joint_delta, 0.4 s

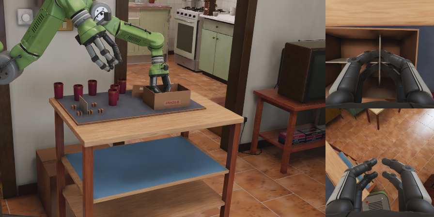R joints -3 -14 45 116 45 -139 153, 507 -212 334, 62 -10 -77, -20 -98 -3, 10, tips 18 -13 147, 18 13 146, -18 13 146, -18 -13 146. L joints 27 59 -4 16 46 -84 20, 634 383 58, 18 -30 -94, -87 -50 -1, 0, tips 19 6 145, 18 -6 145, -18 -5 144, -18 7 145. Torso joints 814. Base. Camera 725 -1422 618, -4 94 -33, 100 6 6

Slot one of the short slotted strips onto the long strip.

R500500502499501498501501t500500499i500500500m500500501r500500501 L497383594599522410570500t500477486i500533479m500531480r500467478 B500500500
